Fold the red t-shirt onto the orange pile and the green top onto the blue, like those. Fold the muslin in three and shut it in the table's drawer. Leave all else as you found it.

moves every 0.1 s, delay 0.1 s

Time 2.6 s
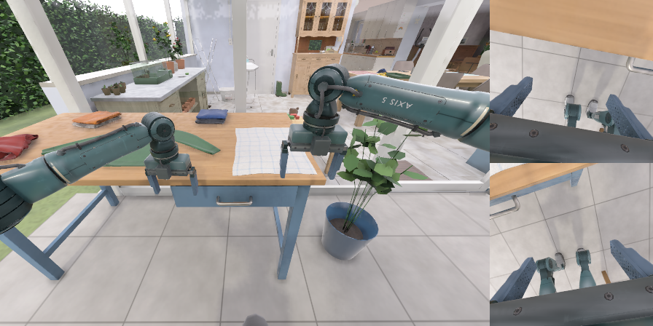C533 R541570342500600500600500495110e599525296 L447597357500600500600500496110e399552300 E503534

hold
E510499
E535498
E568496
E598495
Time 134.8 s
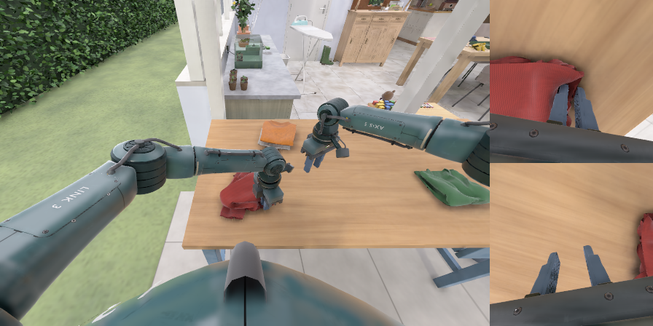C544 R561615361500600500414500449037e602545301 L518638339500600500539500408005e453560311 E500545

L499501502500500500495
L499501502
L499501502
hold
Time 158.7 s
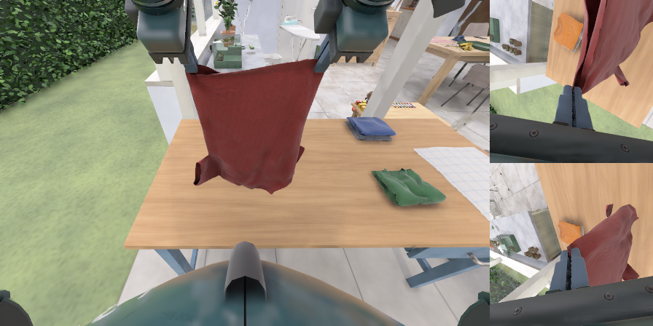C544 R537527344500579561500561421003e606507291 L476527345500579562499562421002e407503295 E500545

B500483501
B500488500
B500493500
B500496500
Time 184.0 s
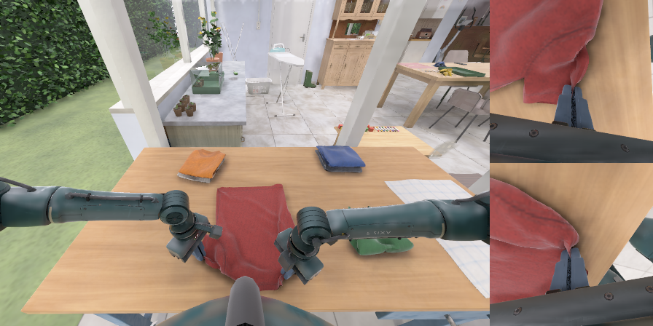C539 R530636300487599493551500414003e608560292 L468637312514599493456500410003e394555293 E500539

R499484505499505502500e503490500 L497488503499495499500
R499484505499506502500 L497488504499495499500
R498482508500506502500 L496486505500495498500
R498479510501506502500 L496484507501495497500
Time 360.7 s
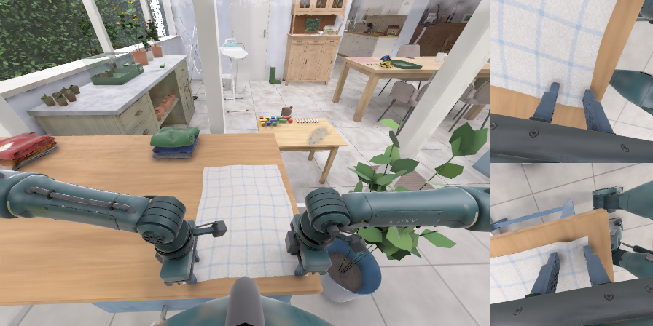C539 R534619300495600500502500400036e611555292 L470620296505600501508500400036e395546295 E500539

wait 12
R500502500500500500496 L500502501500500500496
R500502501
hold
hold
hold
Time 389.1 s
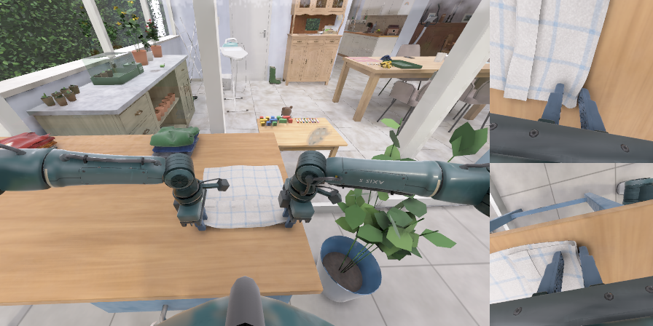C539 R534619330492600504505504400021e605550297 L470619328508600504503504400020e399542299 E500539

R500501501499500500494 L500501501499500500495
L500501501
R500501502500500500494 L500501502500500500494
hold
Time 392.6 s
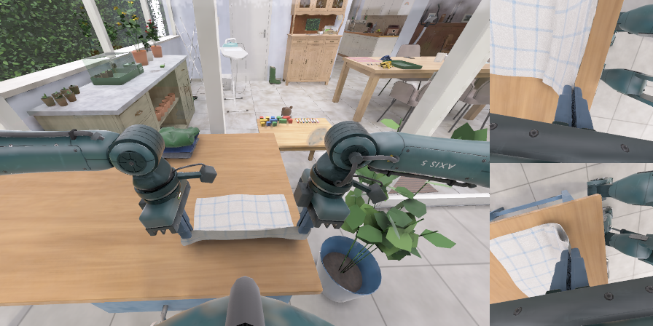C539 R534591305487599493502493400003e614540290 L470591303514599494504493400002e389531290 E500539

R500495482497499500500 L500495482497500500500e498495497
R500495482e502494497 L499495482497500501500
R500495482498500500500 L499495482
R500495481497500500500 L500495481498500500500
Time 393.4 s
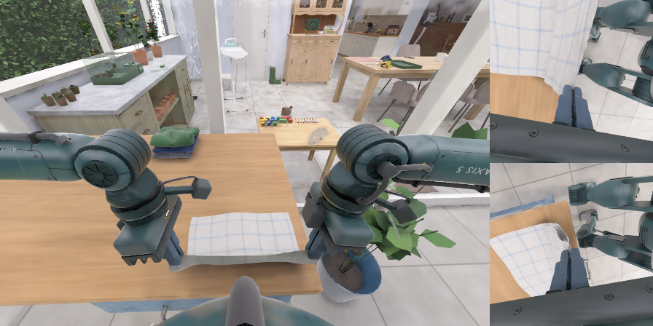C539 R534587291486598486503486401003e615537289 L470587289514598487504486401002e388528288 E500539

R500497508 L500497508
R500497509 L500498508
R500498509 L500499509
R501500510 L500500510
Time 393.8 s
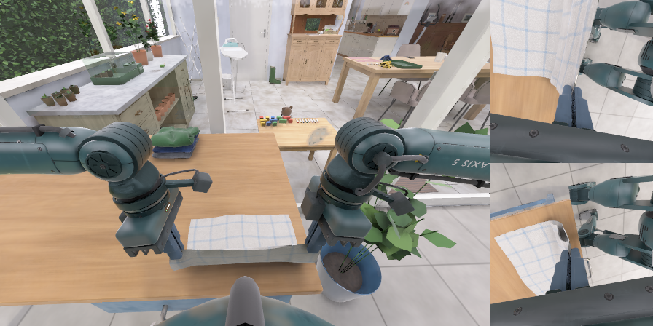C539 R534586294486598486503486401003e615537289 L470586292514598487503486401002e388528288 E500539

R501501511 L500501511
R500501511 L500501511
R500501510 L499501511
R500501510 L499501510
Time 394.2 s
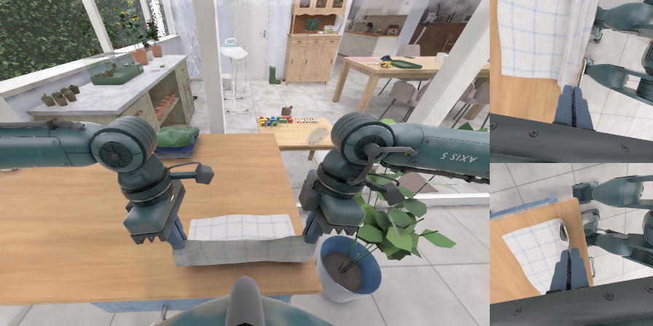C539 R534586299486598486503486401003e614537290 L470586297514598487503486401002e389529289 E500539

R500501506 L500500506
L500500502
hold
hold
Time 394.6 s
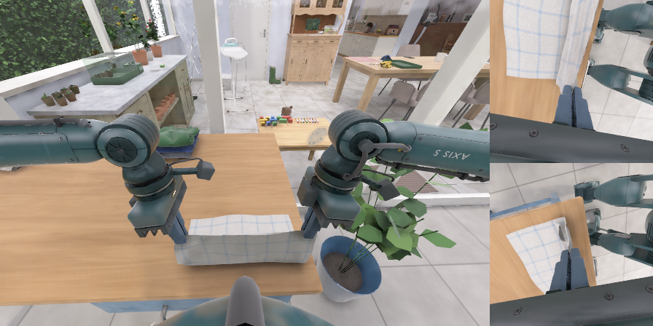C539 R534586301486598486503486401003e614538291 L470586298514598487503486401002e389529289 E500539

hold
hold
hold
hold
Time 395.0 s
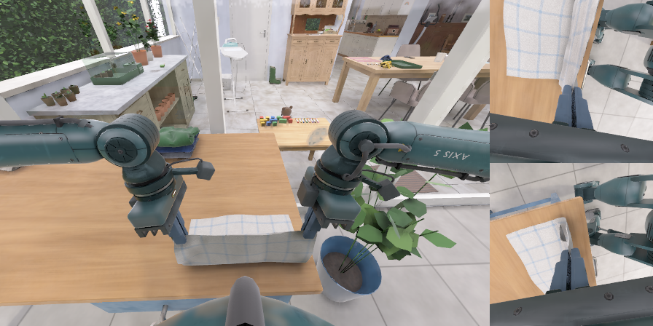C539 R534586300486598486503486401003e614538291 L470586298514598487504486401002e389529289 E500539

hold
hold
hold
hold
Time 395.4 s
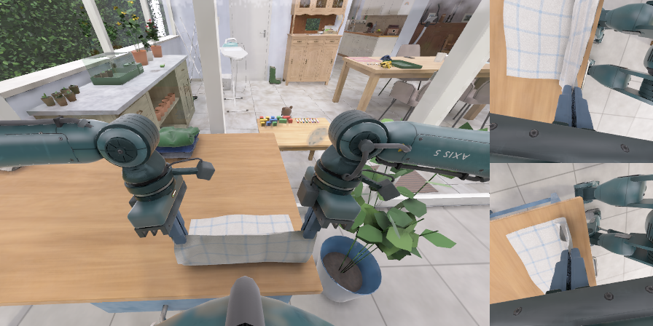C539 R534586300486598486503486401003e614538291 L470586298514598487504486401002e389529289 E500539

hold
hold
hold
R500502502 L500502501
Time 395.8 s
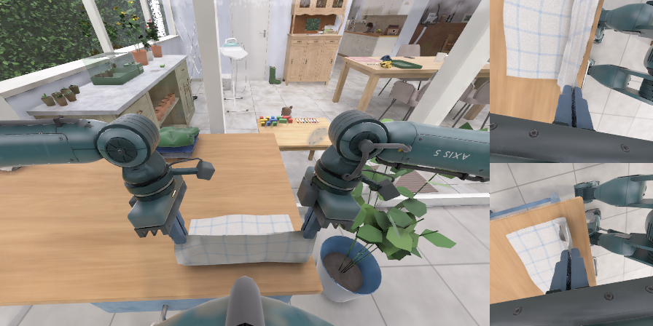C539 R534586300486598486503486401003e614538290 L470586298514598487504486401002e389529289 E500539

R500505503 L500505503499500500500
R500507503499500500500 L500507503
R500507503 L500507503499500500500
R500506503 L500507503e501499501
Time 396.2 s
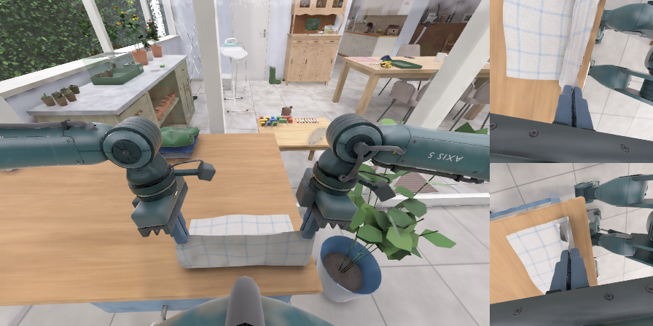C539 R534589302486598485503485401003e614539291 L470589300514598486504485401002e389530290 E500539

R500506504499500499500 L499506504499500500500
R500507505498500499500 L499506505498500500500
R500507507497500500500 L499507507497500500500
R500507508496500500500 L500507508497500500500
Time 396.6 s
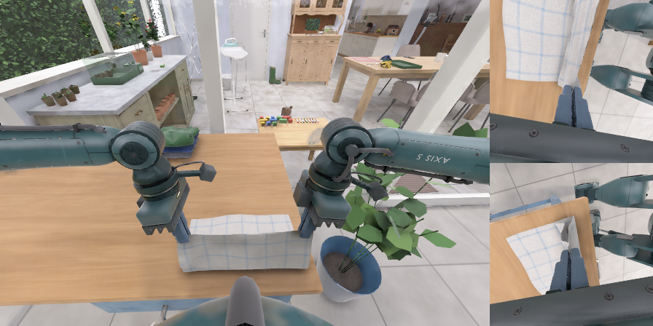C539 R534592304487598482503482402003e613541292 L470592302514597483503482402002e390531291 E500539

R500507508496500500500 L500507508497500500500
R499507508497500500500 L499507508496500500500
R499507509497500500500 L499507509496500500500
R500507509497500500500 L499507509497500500500
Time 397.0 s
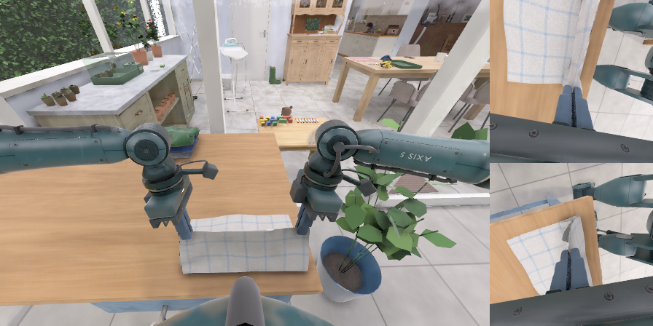C539 R533595308487596477503477403003e611542294 L469595306515596478504477403002e391533292 E500539

R500507509497500500500 L500507509497500500500
R500507509497500500500 L500507509497500500500
R500508509496500499500 L499507510496500500500
R500508509496500499500 L499507509496500500500
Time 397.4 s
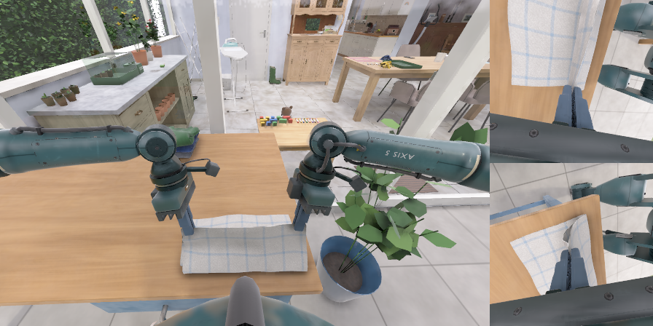C539 R533598312487595472503472404003e608544296 L469598310515595473503472404002e393535294 E500539

R499507509497500500500 L499507509497500500500
R499507509497500500500 L499507509497500500500
R500507509497500500500e495500504 L500507509497500500500
R500507509497500500500 L500508509497500500500
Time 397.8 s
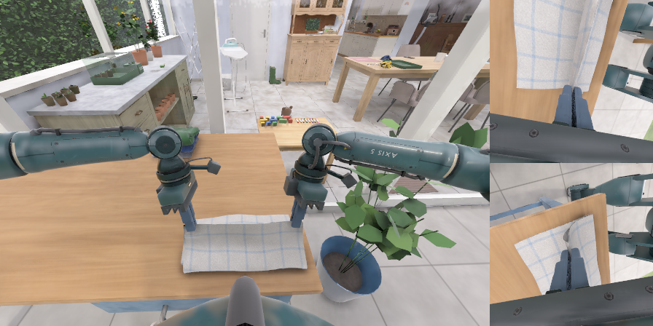C539 R533601315487594467503467406003e605546298 L469601314515594468503467406002e396538296 E500539

R499507509497501500500 L499507509496500500500
R499508509496500500500 L499507509496500500500
R500507509497500500500 L500508510497500500500
R500507510497500500500 L500508510497500500500
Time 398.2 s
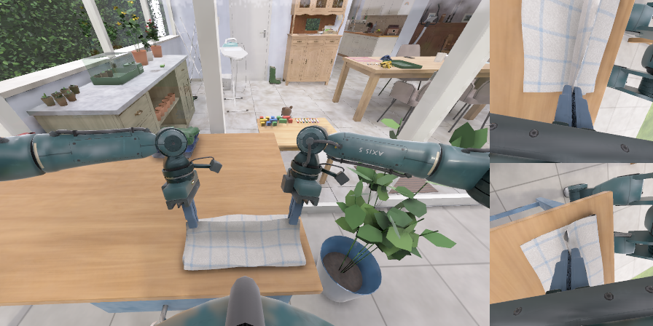C539 R533604319487592462503462407003e602547300 L469604318515592463503462408002e398540298 E500539

R500508510497500500500 L500508509497500500500
R500508509497500499500 L499508510497500500500
R499508509497500500500 L499507510497500500500
R499508509497500500500 L500507510497500500500
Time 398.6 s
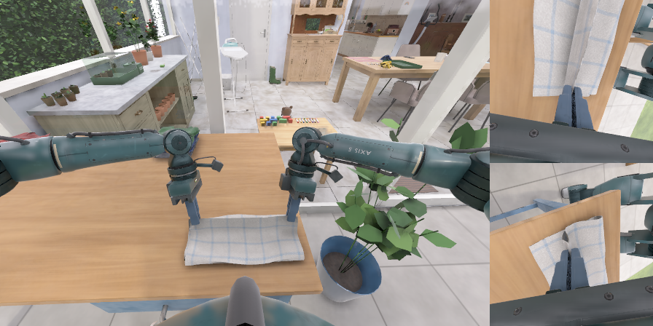C539 R533608324487590458503458409003e599549302 L468608322515590459503458409002e402543301 E500539

R500508510497500500500 L500508509497500500500e508501505
R500507510497500500500 L500508509497500500500
R500507509497500500500 L499507510497500500500
R499507508498500499500 L499506508
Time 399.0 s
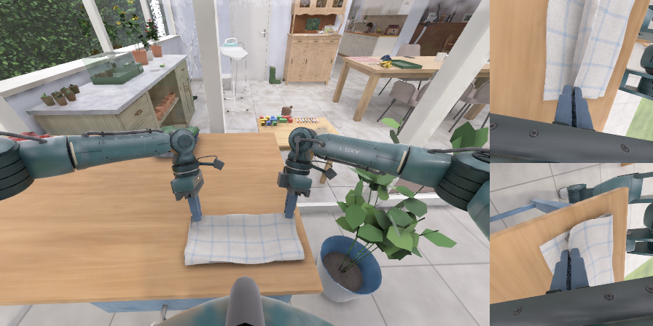C539 R533610328487588454503454411003e595551304 L468611326515588454503453412002e406544303 E500539

R500506506498500499500 L500505507499500500500
R500505506 L500505506499500500500
R500505506499500500500 L500505506498500500500
R499505506498500500500 L499505506498500500500
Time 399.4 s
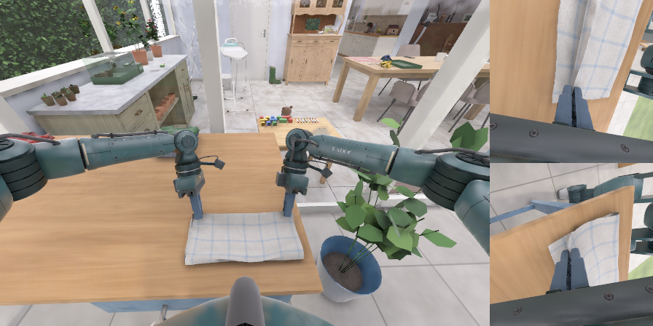C539 R532613331488587452502452413003e591553305 L468613329515587452503451413002e408546304 E500539

R499504505 L500505506
R500503503 L500503504499500500500
hold
hold
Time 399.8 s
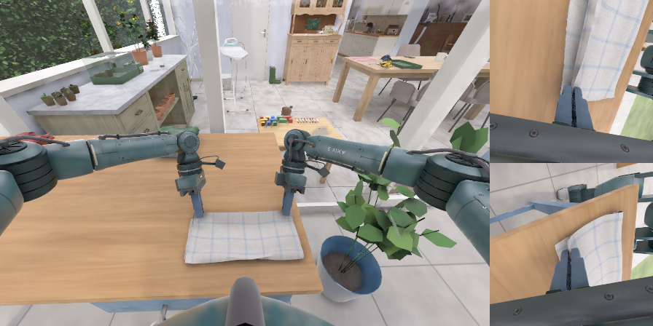C539 R532614332488586451502450413003e590553306 L468614331515586451503450413002e410547305 E500539

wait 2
R500500501499500500510 L500501500500500500510
R500501501499500500515 L500501501500500500515
R500500502 L500500502
R500499502500500500512 L500499502500500500509
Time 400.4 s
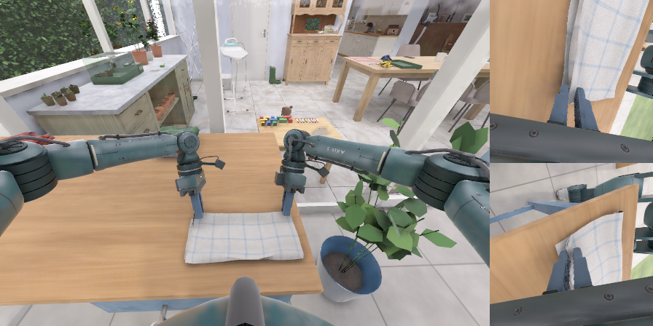C539 R532614332488586450502450414017e589553306 L468614331515586451503450413017e410547305 E500539

R500498504 L500498503
R500498505500500500504 L500498505500500500504
R500497507 L501497508
R500496509 L501496509
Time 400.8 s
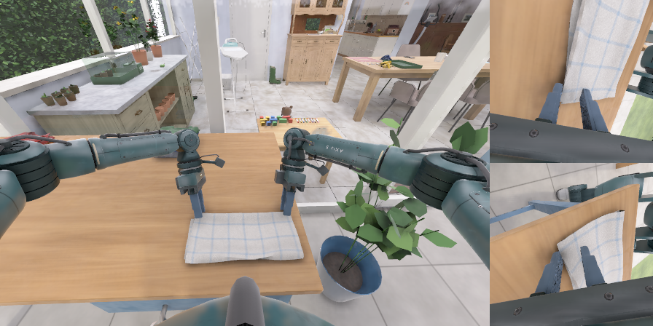C539 R532613334488586450502450414029e587553307 L468614333515586451503450413028e412547306 E500539

R500495510 L500494510
R500492510 L500492511
R500486510 L500487510
R500481508 L500482507500500500503
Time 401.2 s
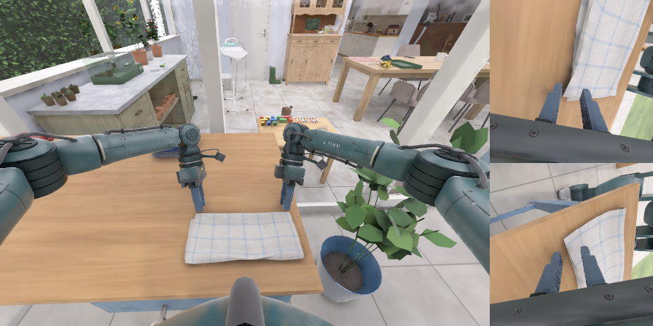C539 R532610339488586450502450414029e584551308 L468611337515586451503450414028e414546307 E500539

R500477503 L500476503
R500475499e503494500 L500475499e497485499
R500483499e503489499 L500483499
hold
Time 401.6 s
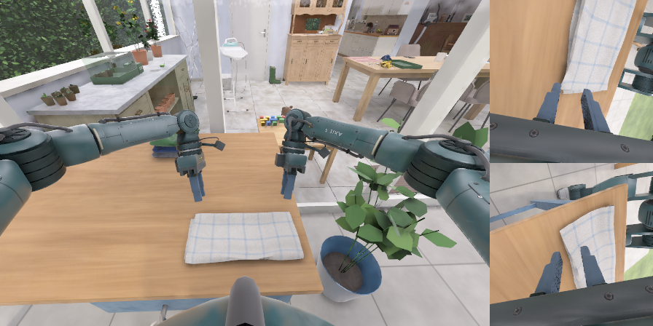C539 R532601340488586450503450414029e585547309 L468601338515586451503450413031e414540307 E500539

R500500500
R500501500500500500500
hold
hold
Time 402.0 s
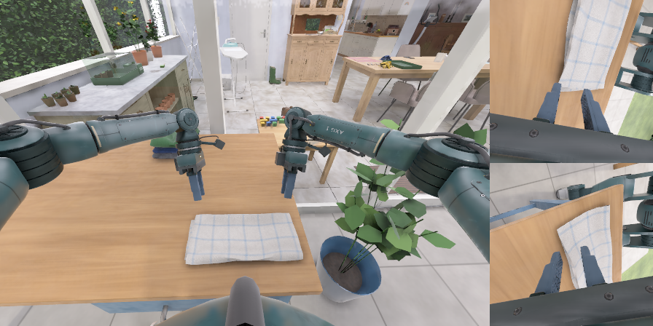C539 R532602340488586450502450413029e585547308 L468602338515586451503450414031e414541307 E500539

hold
B497501500
B488503500
B476505500
B464508500
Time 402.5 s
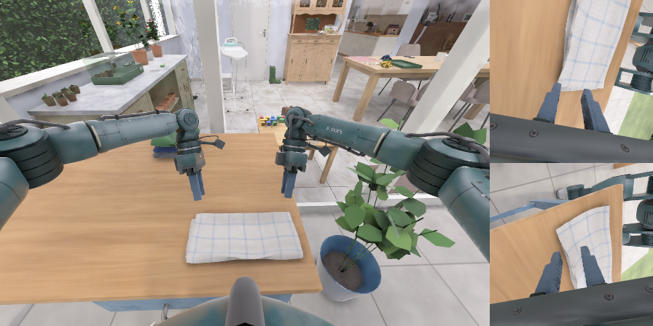C539 R532602340488586450502450414029e585547306 L468602338515586451503450414031e414541305 E500539

B453511500
B445513500
B441513501
B439514501
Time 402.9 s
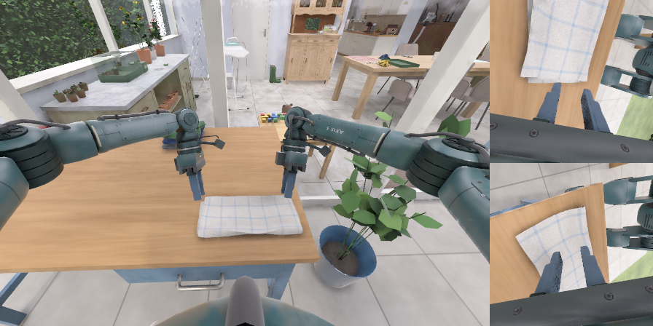C539 R532602340488586450502450413029e584547305 L468602338515586451503450414031e413541304 E500539

B440514500
B443513500
R500500500 B450511500
L500500500 B458510500
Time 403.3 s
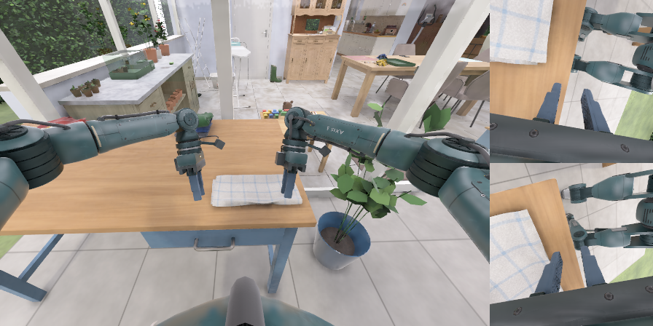C539 R532601340488586450502450413029e585548306 L468602338515586451503450413031e413541305 E500539

B469507500
B481504500
hold
hold
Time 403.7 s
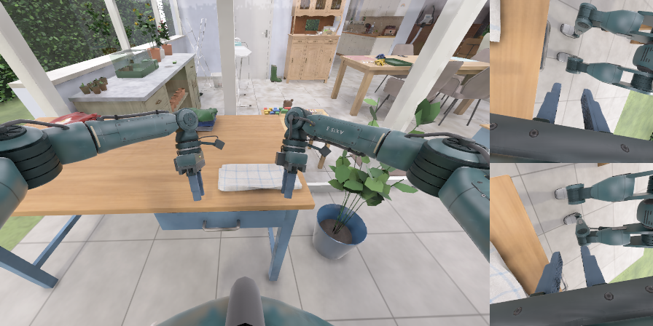C538 R532601340488586450502450413029e585548309 L468602338515586451503450413031e414541308 E500539

hold
hold
hold
hold
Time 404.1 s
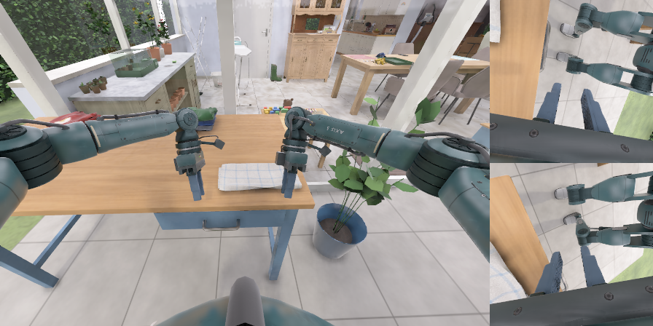C539 R532602340488586450502450413029e585547309 L468602338515586451503450413031e414541307 E500539

L500501500501500500500
L502505496506500501500
L503510492512500502500
L504512490514500502500
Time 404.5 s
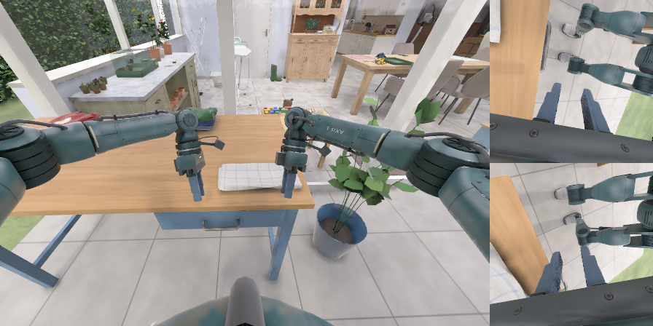C539 R532602340488586450502450413029e585547308 L469603337514589456503455411031e410540306 E500539

L504512490514500502500
L505512491515501502500
L505512491515501502500
L504511491514500501500
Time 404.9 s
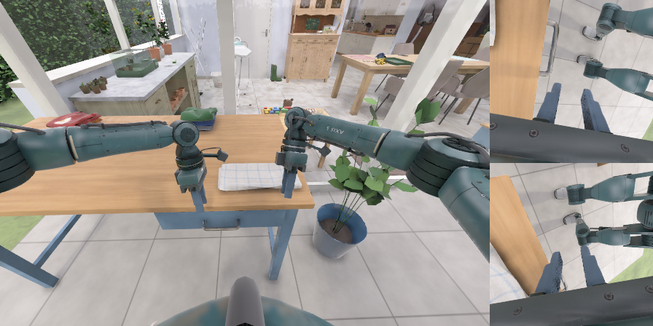C539 R532602340488586450502450413029e585547308 L471609333511597477504477403031e404539302 E500539

L504511491514500501500e492495495
L504511491515500502500
L505511490515501502500
L505511490514501502500
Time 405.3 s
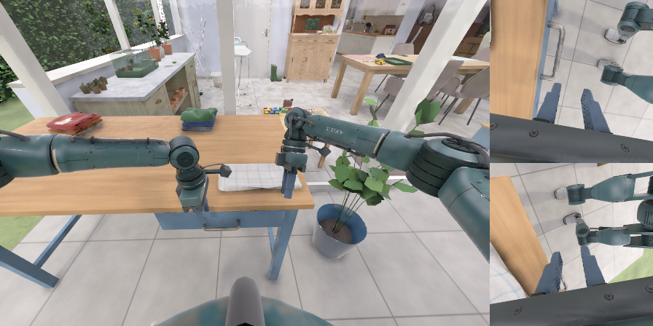C539 R532602340488586450502450413029e585548309 L472614329508600499504499400031e402538301 E500539

L504511492514500502500
L505514497515499502500
L506518503516499502500
L507519506517499502500
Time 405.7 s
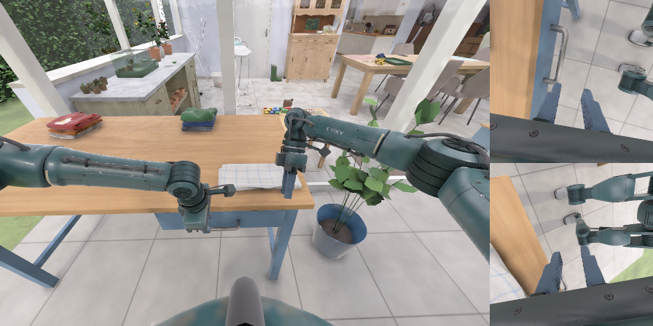C539 R532602340488586450502450413029e585548309 L475620326505598521504521402031e403541302 E500539

L507519506517500502500e515513508
L507519506517500502500
L506518506517499502500
L506518506518499502500
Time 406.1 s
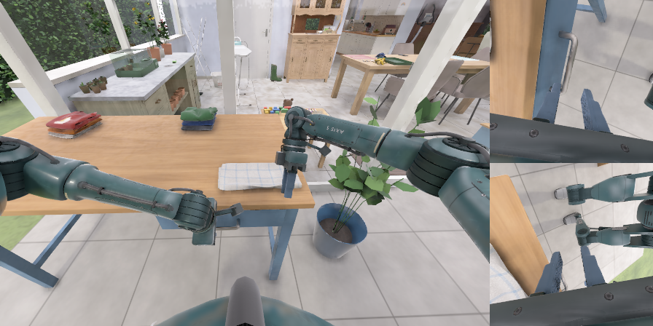C539 R532601340488586450502450413029e585547308 L478627329502589545503545411031e409547305 E500539

L507518506518499502500
L507518506517499502500
L507516505516499502500
L504510502510500501500
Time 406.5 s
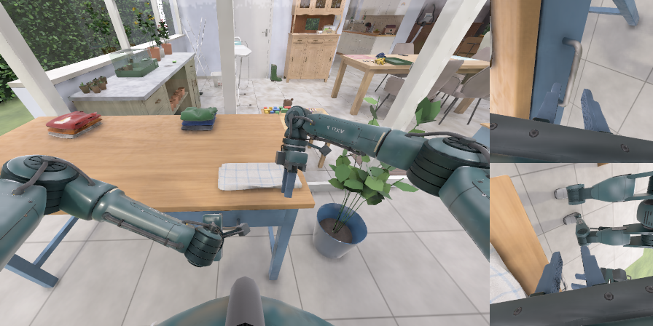C539 R532601340488586450502450413029e585547308 L480635331498575566502566425031e418559306 E500539

L501503500504500500500
hold
L500500500
hold
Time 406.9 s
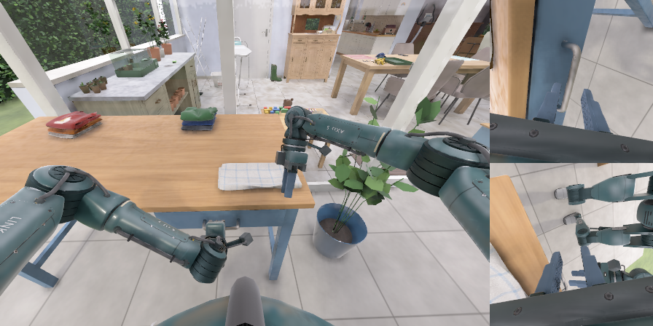C539 R532601340488586450502450413029e585547308 L481637331498571571502571429031e418561306 E500539

hold
hold
L500500501
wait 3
L500504505
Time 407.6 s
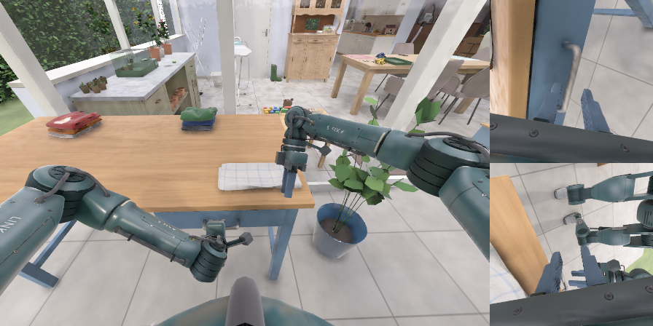C539 R532601340488586450502450413029e585547308 L481637332498571571502571429031e418561306 E500539

L500509510
L500512511
L500511511e505501501
L500509509
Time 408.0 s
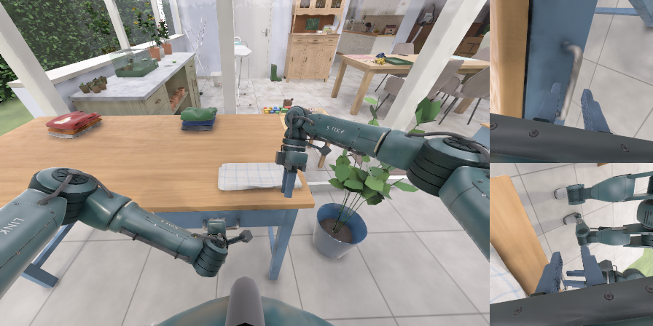C539 R532601340488586450502450413029e585547308 L481641336498571571502571429031e420562306 E500539

L500507507
L500507506
L500506506
L500504504
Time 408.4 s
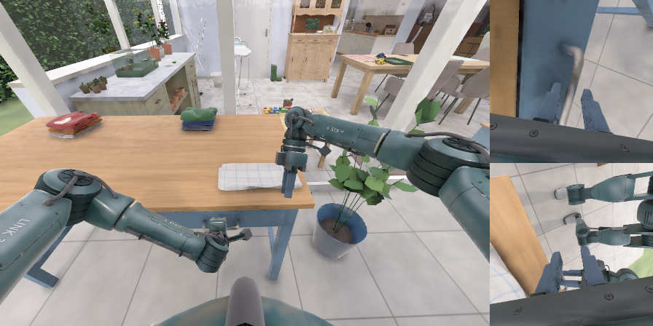C539 R532601340488586450502450413029e585547308 L481644339498571571502571429031e421563306 E500539

L500501501
hold
hold
L500500500500500500469
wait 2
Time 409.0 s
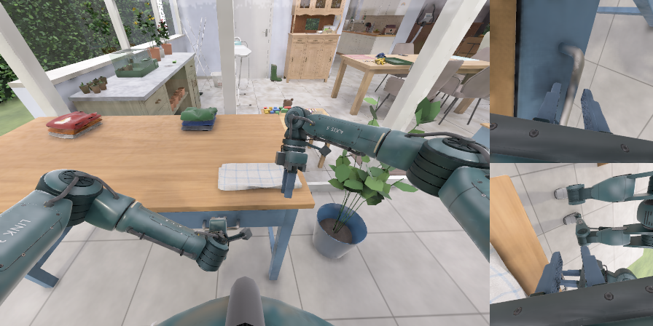C539 R532601340488586450502450413029e585547308 L481645339498571571502571429025e421563306 E500539

hold
hold
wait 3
L500501497
L500501495
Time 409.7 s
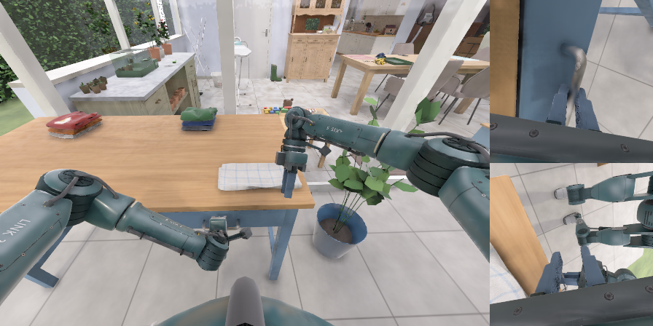C539 R532601340488586450502450413029e585547308 L481644340498570571503571430013e421563306 E500539

L500500493
L501500491
L501500486498500500500
L501500481496500500500
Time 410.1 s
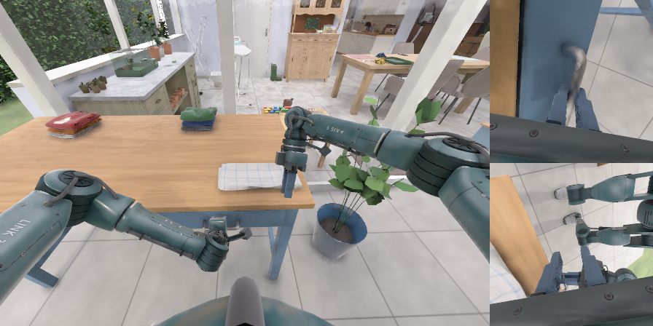C539 R532601340488586450502450414029e585547308 L481644338498570571503571430013e420563305 E500539

L501500479495500500500
L501500480495501501500
L501500480495501501500
L501500479495500500500
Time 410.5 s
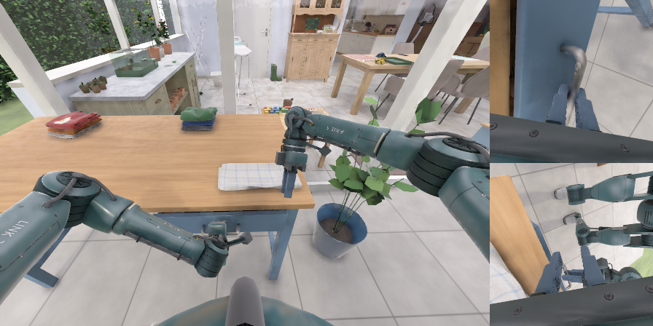C539 R532601340488586450502450413029e585547308 L481644333498574568503568426013e420564305 E500539

L501500479495500500500
L501500479495501500500e501497501
L501500480495501500500e501497501
L501501479495501500500
